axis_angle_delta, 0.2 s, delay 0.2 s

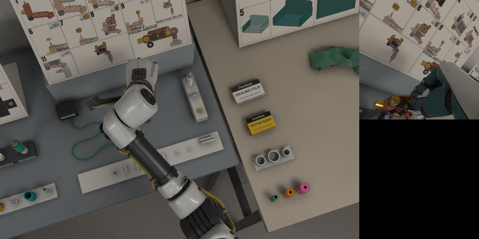R 570 -475 224, 6 -14 -99, 69 -71 14, 0, tips 18 40 124, 21 52 126, 6 45 63, -10 43 56, -22 42 51. Base. Camera 200 -209 1327, 19 -22 -96, -75 -66 0

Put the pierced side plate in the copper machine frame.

position: 0.2 0.5 -0.3; rotation: -0.83 0.51 -0.22 5.5; thumb: 0.4 1.5 -0.5; index: -0.2 -1.5 -0.6; middle: 0.0 0.0 0.0; ring: 0.0 0.0 0.0; little: 0.0 0.0 0.0
base: 0.0 0.0 0.0
